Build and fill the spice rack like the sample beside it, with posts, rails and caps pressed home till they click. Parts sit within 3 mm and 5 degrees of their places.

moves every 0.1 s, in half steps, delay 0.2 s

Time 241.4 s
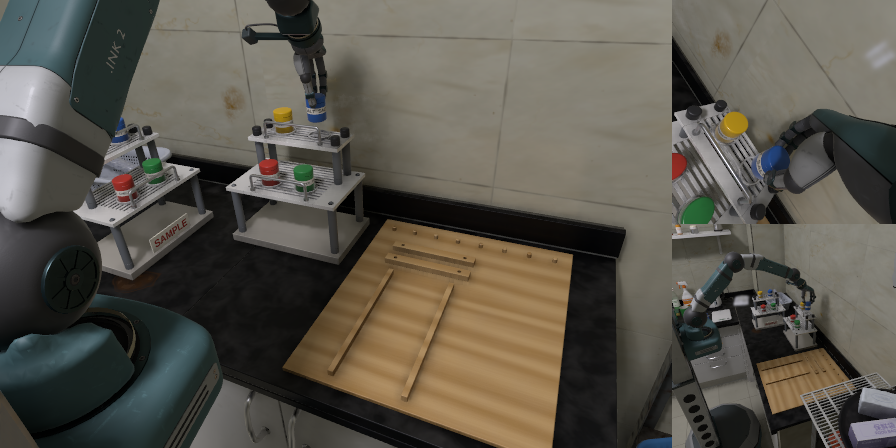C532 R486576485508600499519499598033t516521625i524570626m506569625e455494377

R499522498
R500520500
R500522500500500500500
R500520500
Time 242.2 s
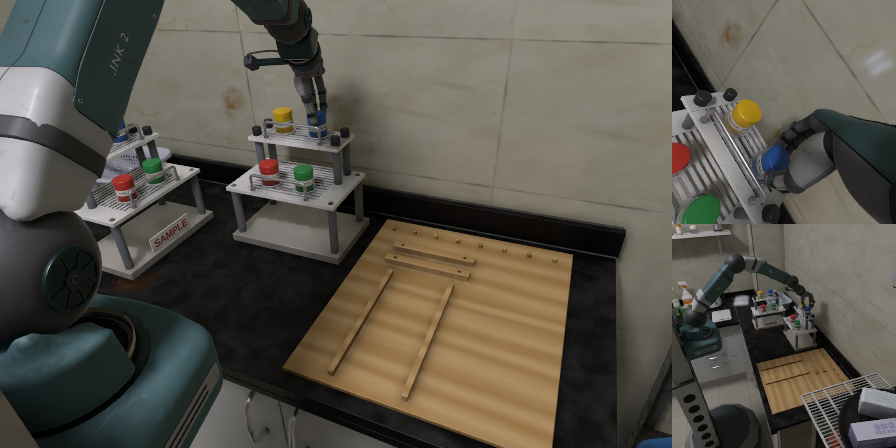C532 R485585485511599502516497599033t516521625i524570626m506569625e455495378

Rt500513498i499493499m500494498
R500502500t500504499i500498499m500498499
R500504500t500499500i500501500m500501500
R500500500t500497500i500503500m500503500
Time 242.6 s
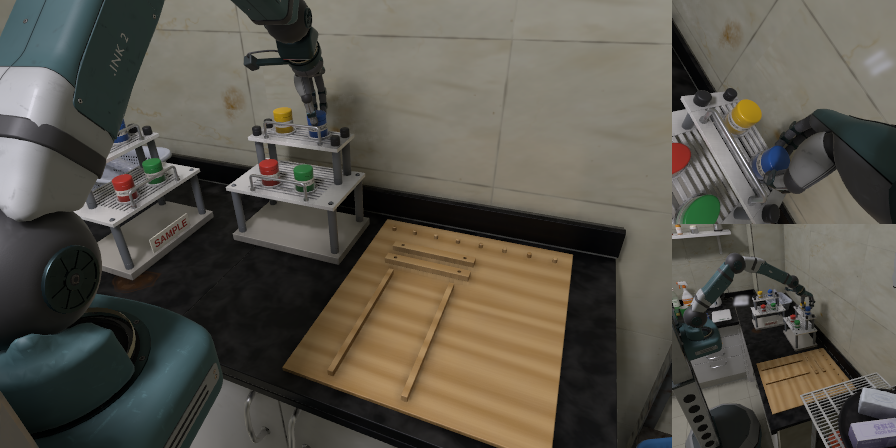C532 R485585485511599502516497599034t516521625i524570626m506569625e455495378

R500494500t500495500i500505500m500505500
R500482500t500484500i500518500m500518500
R499468498t500483500i500519500m500520500
R497454490
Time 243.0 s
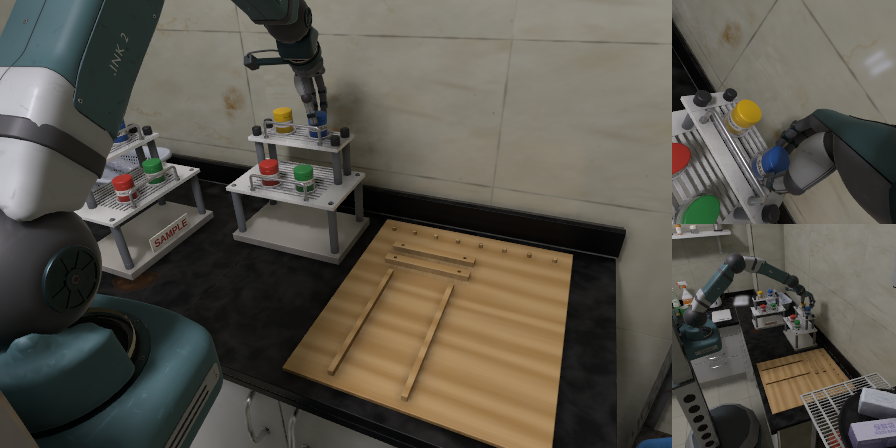C532 R485584485511599501516497599043t515516625i524575626m506574625e455495378

R493444478t500496499
R489436461m501501500
R485434449
R484440445
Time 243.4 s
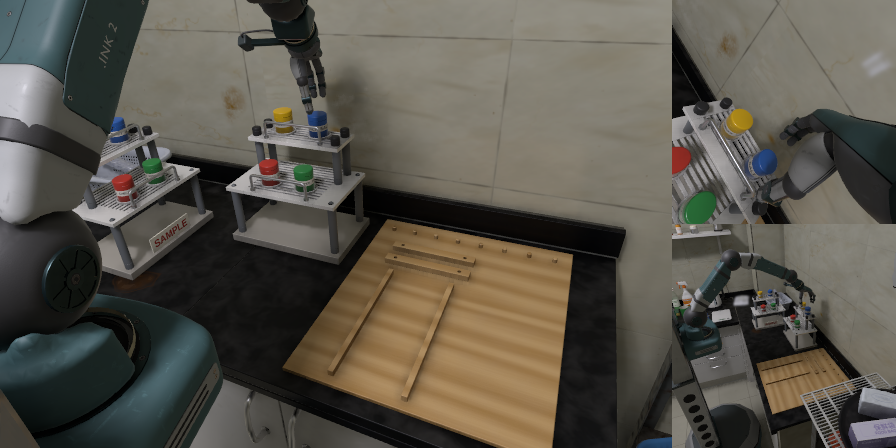C532 R484574482511599502516497599075t515502624i524592626m506592625e454491374

R487448448
R489462458
R492472469
R495486484
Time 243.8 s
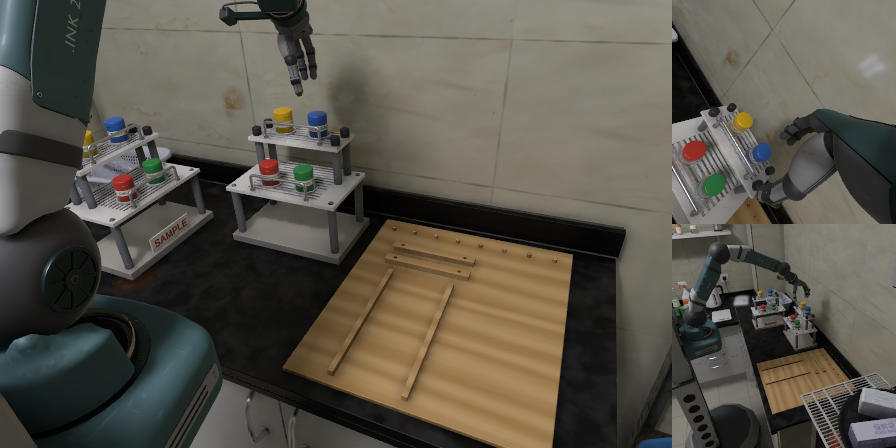C532 R481562471511599502516496599075t515502624i524592626m507592625e450481363

hold
hold
hold
hold
